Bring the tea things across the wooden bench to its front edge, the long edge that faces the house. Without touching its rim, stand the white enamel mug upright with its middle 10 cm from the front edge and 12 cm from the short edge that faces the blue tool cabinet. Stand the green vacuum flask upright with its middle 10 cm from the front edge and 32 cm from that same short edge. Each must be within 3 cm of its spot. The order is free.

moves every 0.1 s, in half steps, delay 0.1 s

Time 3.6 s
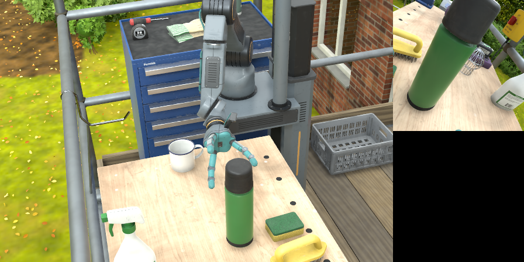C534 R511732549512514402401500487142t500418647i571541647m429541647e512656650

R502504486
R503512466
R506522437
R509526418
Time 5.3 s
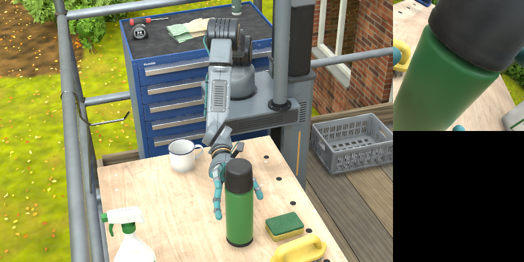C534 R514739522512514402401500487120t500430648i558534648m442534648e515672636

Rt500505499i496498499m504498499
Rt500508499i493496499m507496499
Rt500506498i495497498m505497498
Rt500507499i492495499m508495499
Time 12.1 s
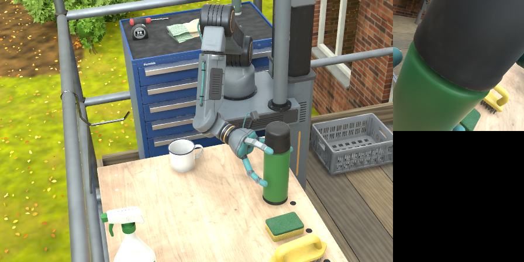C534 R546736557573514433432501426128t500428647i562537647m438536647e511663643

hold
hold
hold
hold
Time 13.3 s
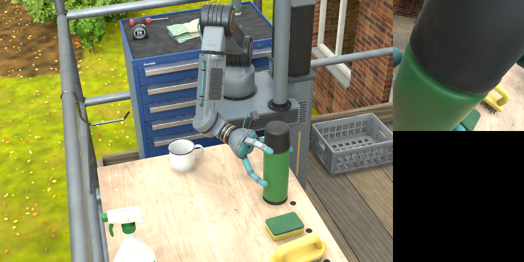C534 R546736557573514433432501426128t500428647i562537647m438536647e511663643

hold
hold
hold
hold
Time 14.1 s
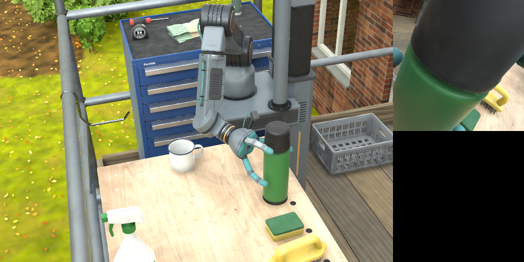C534 R546736557573514433432501426128t500428647i562537647m438536647e511663643

R490494512t500498500i502500500m498501500
R475492523t500494500i506503500m494503500
R451484545t500494500
R430478564500500503500t500495500i504502500m496502500
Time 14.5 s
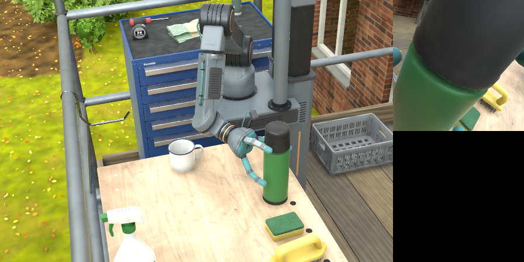C534 R544736559573514433432500426137t500424647i566539647m433538647e509662645

R417470577500500506500t500496500i503501500m497502500
R413466581501498514500t500501500i500499500m501500500
R417460574502496525500t500501500i499499500m501499500
R423458566506494536500t500504500i497498500m503498500
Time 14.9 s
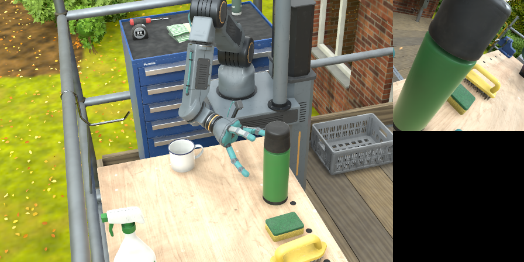C534 R531731570572517433432498426142t500421647i569539647m431540647e502655655

R430460558507494545500t500510502i488494503m511494503
R434464554508496549500t500504500i497499500m503498500
R436472551507496550500t500509502i487493503m513493503
R440476549509498552500t500499499i501501498m499500498
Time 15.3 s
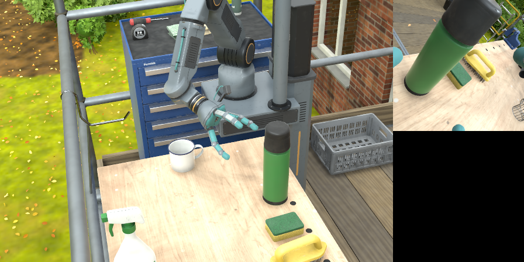C534 R520726579568536436437485424127t500428648i562536648m438536648e502645669

R442482548509498552500t500504501i494496501m506497501
R442488548509498552500t500515501i480488500m520489500
R442494548509498552500t500503500i497498500m503498500
R444498547509496552500t500513499i485491499m515491499
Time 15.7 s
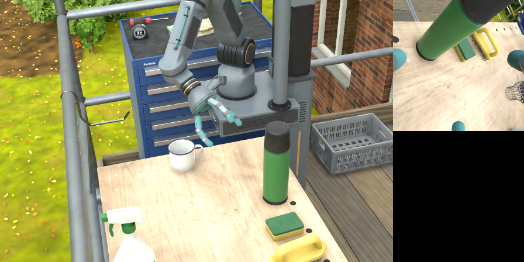C534 R510724587556556439444471422100t500438649i548528649m451528649e506639679

R444502547509496552500t500493497i512507497m488507497
R444508547511496552500t500495499i510506498m491505498
R442514548511498552500t500492499
R442520548513496550500
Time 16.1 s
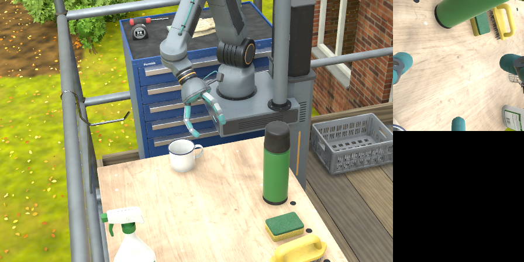C534 R501726594539572443455461420113t500434647i555532647m445532647e510635686

R440526549513496550500
R440532549513494550500
R439540551514492551500
R439546551516490550500
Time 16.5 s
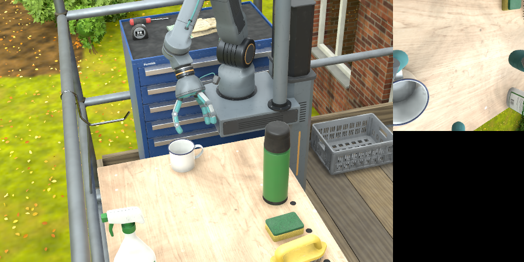C534 R491731602519584449469456416117t500433647i558533647m443533647e512633690

R442550548515490544500
R447550544515490539500
R458542535512492529500
R471532525509494521500
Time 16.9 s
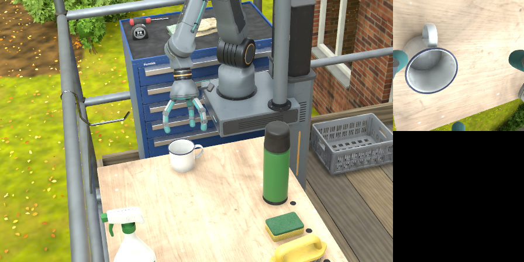C534 R481739609501590457484457411117t500433647i558533647m443533647e512633689

R484518516
R492510509503498505500
hold
R497500503502500501500
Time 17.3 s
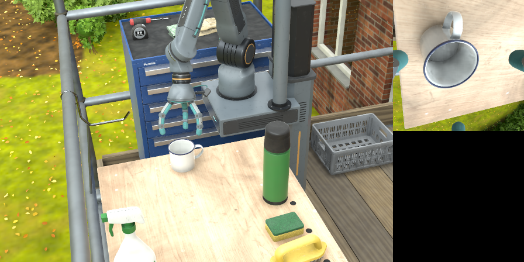C534 R478742612496591459489459409117t500433647i558533647m443533647e512634689

hold
hold
hold
R498518499504500498500
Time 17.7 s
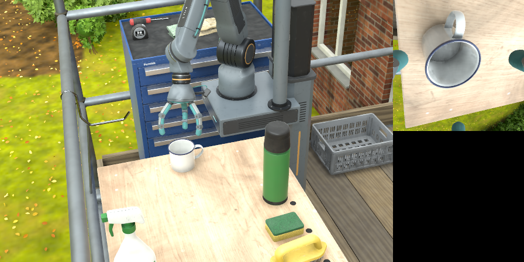C534 R478742612495591460489459409117t500433647i558533647m443533647e512634689

R497540495508500499500
R495570488511500499500
R494588485511500499500
R494592482
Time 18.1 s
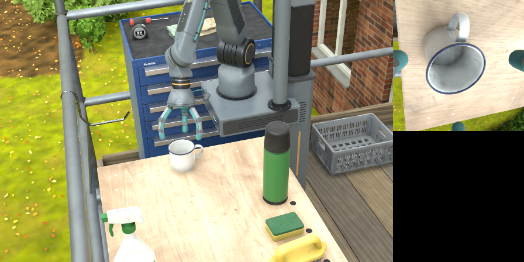C534 R477749611496593464489463408117t500433647i558533647m443533647e508637681

R496584483t500506500i497498500m503498500
R498562487
R499542492i497498500m503498500
R500522497i496498500m503498500
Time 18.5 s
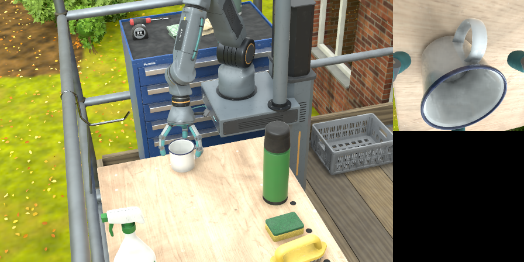C534 R477762608496594466489466407110t500438647i556532647m445531647e503642672

R500510500t500501500m504498500
Rt500501500i496498500
Rt500502500
Rt500501500m502499500
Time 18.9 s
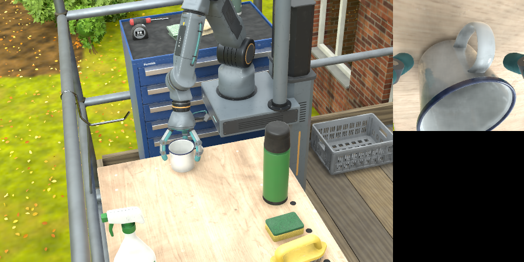C534 R477764607496594466489466407103t500440647i551530647m449529647e503643671

Rt500505500i493496500m507496500
Rt500501500i498499500m502499500
Rt500503500i497498500m503499500
Rt500510500i490494500m510494500
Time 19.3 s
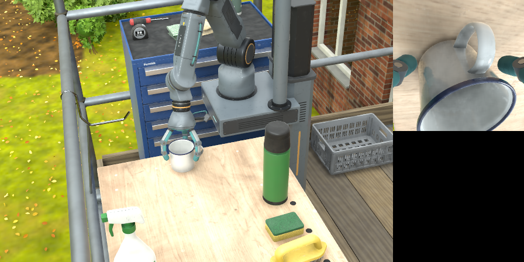C534 R477764607496594466489466407095t500443647i548528647m453527647e503643671

Rm510494500
Rt500509500i490494500m510494500
Rt500499500i499500500m501499500
Rt500504500i494497499m506497499
Rt500508499i489494498m511494498
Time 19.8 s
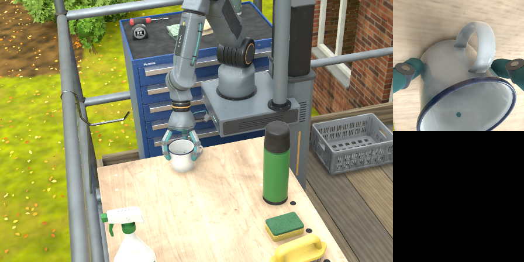C534 R477764607496594466489466407081t500450647i541523647m459524647e503643671

R499496502t500511498i486492497m514492497
R499486502
R500472500
R502454501
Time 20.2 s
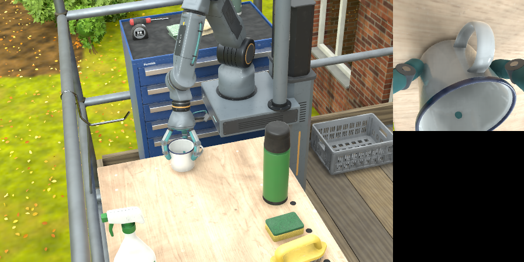C534 R477763607496594466489466407078t500451646i540522647m460523647e503643672

R500442503
R499450504i487494498
hold
hold
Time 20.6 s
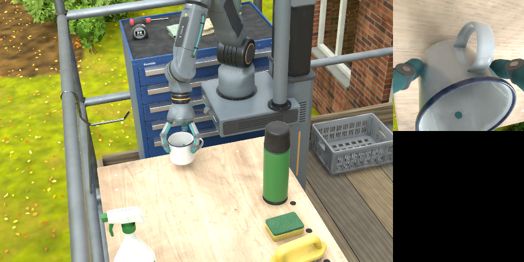C534 R477756607496594466489466407078t500451646i540523647m460523647e506640676

hold
hold
R514498502500496500500
R533498501500488500500
R563500503500478500500
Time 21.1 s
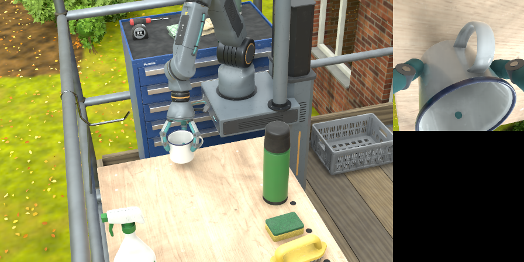C534 R478755607496594466490466407078t500451646i540523647m460523647e507639677

R588500504500468500500
R610500506500460500500
R621500505500456500500
R625500506500454500500
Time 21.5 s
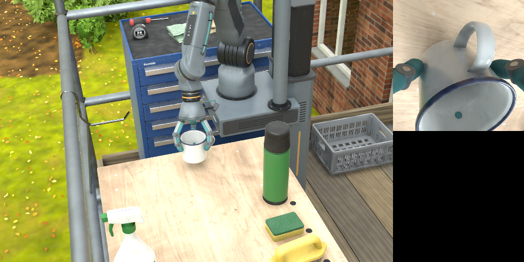C534 R492756608502594466506466406078t500451646i540523647m460523647e512638677

R628502506500454497500
R628502506500454497500
R627502508500454497500
R625502506500454500500
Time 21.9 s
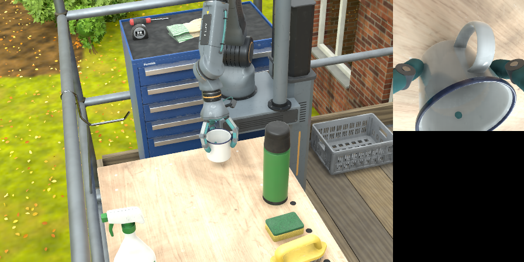C534 R512757608510594468529466411078t500451646i540523647m460523647e519637677

R620504507500456500500
R601512504498464499500
R577520505500472497500
R549528504500482497500
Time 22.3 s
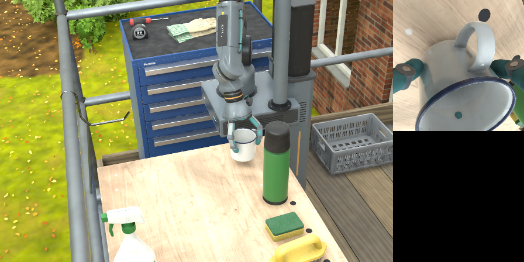C534 R531758609517594471549466419078t500451646i540523647m460523647e525637675

R526532503
R510526503
R502520501500498500500
hold
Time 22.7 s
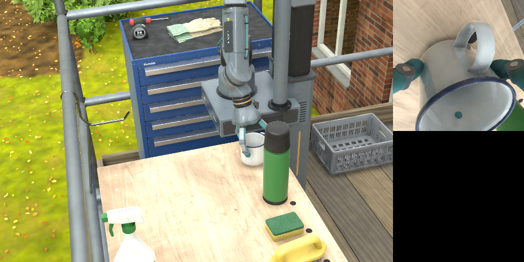C534 R536763609520594472553466422078t500451646i540523647m460523647e526639671

R499504502
hold
hold
hold
